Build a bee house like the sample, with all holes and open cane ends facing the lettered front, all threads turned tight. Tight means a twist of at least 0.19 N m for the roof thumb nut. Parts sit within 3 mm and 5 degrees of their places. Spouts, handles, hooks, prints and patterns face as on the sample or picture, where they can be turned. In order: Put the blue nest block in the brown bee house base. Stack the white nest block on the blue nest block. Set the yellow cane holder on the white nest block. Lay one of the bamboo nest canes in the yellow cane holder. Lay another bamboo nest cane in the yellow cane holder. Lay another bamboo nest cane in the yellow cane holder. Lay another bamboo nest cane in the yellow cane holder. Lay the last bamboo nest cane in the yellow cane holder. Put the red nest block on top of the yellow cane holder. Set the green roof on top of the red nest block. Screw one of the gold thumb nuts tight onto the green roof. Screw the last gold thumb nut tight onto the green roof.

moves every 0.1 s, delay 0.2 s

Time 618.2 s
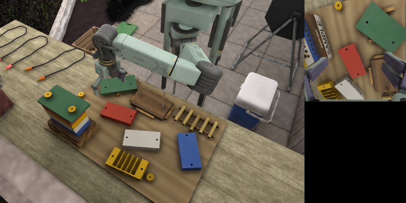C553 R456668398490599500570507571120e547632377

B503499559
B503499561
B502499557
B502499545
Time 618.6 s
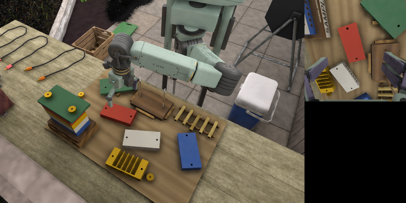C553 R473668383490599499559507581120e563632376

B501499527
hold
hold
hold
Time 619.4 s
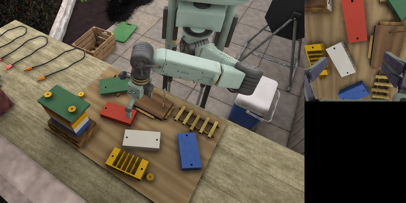C553 R487668374490599497550507587120e580632376

R516493508499484500500
R523489513499477500500
R531485516499469500500
R535483519499464501500
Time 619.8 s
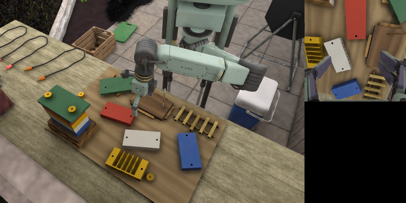C553 R492666376491599495535508593104e583630378

R537483519499463501500
R537483520499463501500e529491525
R532485517499467502500e524498520
R528488514498471502500e522495522
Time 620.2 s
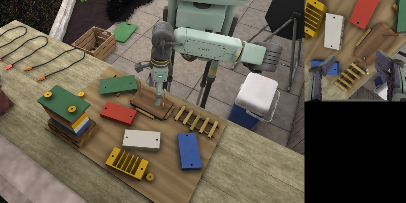C553 R506659384493599488484510598095e597620390

R519492510499481501500e515492519
R511495506500489500500
R505498502500495500500
hold
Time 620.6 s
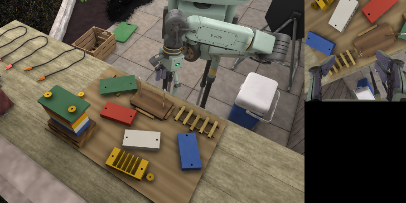C553 R517654389495599484450512586095e606618399

hold
hold
R502500495500498500500
R505501488500494501500
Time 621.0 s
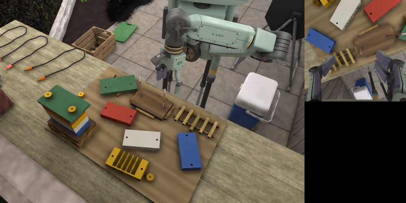C553 R517654389495599483448512584095e607618400

R510503476500488502500
R515506465499482502500
R518508457498476503500
R519511452497472504500e508509502
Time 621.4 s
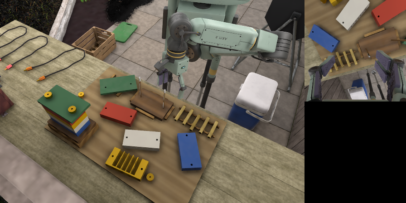C553 R520655382496598483437511577095e609618401

R517517450496471504500e506517493
R515523450495471505500e504515493
R513528452495472505500e503510496
R514530455495474505500
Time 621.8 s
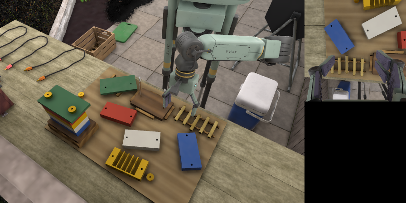C553 R528661362498598478412509547095e612622402

R515532456496477504500
R515534457497481504500
R514533463497484504500
R512529471498488503500
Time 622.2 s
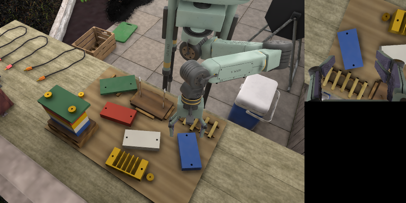C553 R534674343501596473401504512095e613626400

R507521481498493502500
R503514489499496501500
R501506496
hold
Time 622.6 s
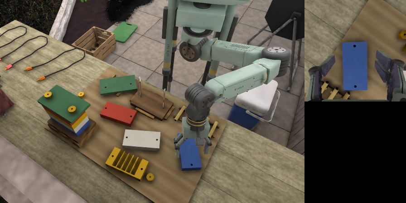C553 R538685332501596472400501497095e614632397

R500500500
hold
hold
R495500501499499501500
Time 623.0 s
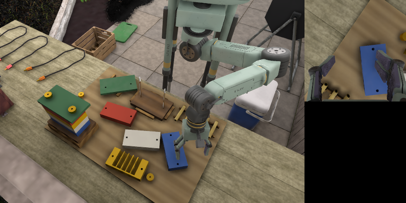C553 R538685332502596471400501496095e614633397

R488500501499497501500
R478500502500495500500
R471500502500494500500
R474500502500495500500
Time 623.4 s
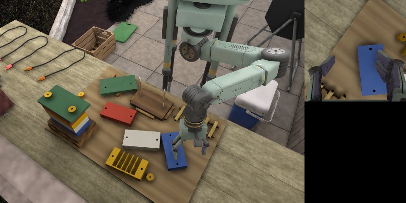C553 R535685332502596471400500493095e613632396

R483499501500496500500
hold
R498500500
hold
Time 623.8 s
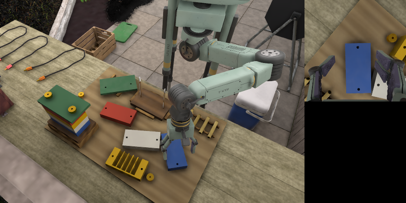C553 R525685333504596471401500486095e605630390

hold
R499500500
R498500500
R497500500500499500500
R497500500
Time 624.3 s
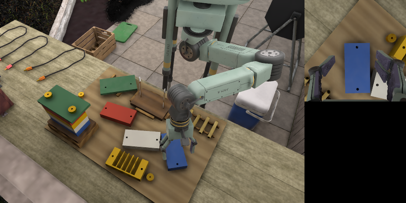C553 R525685333504596471401500486095e604630390

R497500500500499500500
R498500500
hold
hold
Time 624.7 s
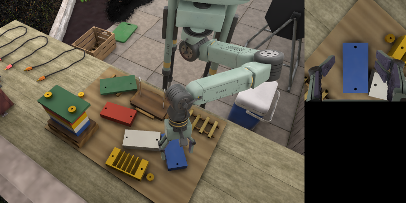C553 R524685333504596471401500485095e603629389

R500503500
R499507500
R499513500
R500518500
R500521500
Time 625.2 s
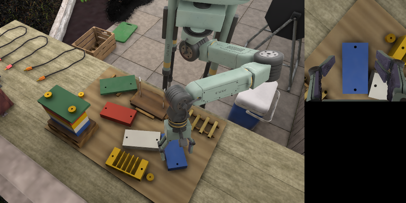C553 R524687333504596471401500485095e603630389

R500519500
R500513501
R500507500
R500503500
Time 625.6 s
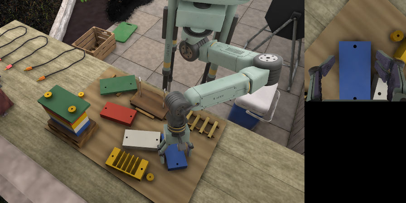C553 R524695333504596471401500485095e603633388

hold
R500500500500500500460
R500500500500499500460
R500500500500499500460
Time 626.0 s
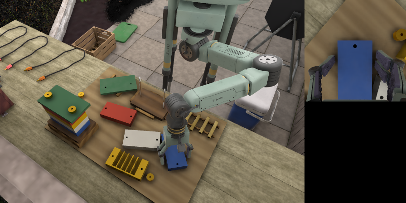C553 R523697333504596471401500485095e603634388

R500500500500500500460
R500500500500500500460
R500500500500500500460
R500500500500500500490
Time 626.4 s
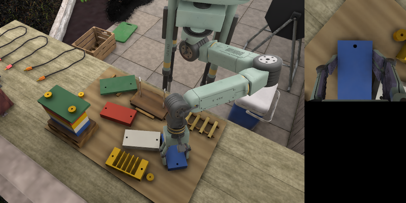C553 R524697333504596471401500484075e603634387

R500500500500500500490
R500500500500500500490
hold
hold
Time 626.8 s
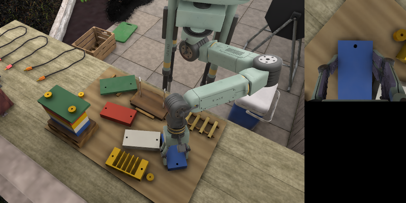C553 R523697333504596471401500484074e603634387

hold
R500495501
R500489502
R501478504500497500500
